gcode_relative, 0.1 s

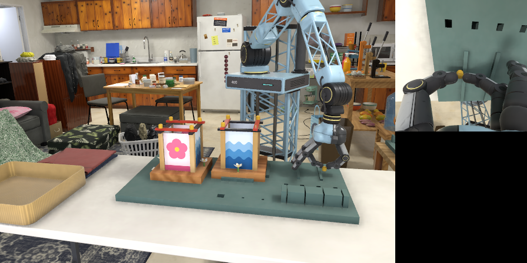R 473 565 59, 3 -6 -100, 46 -88 7, 8, tips 0 -19 158, 30 106 171, 0 13 160, -30 107 170. Base. Camera 1642 988 542, -71 -64 -27, -66 75 -3

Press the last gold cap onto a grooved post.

G91 G1 X-0.6 Y0.2 Z0.7 A0.0 B0.0 C0.0 S0.0
M100 (index) 0.0 -1.3 0.6
M100 (ring) 0.0 -2.4 1.7
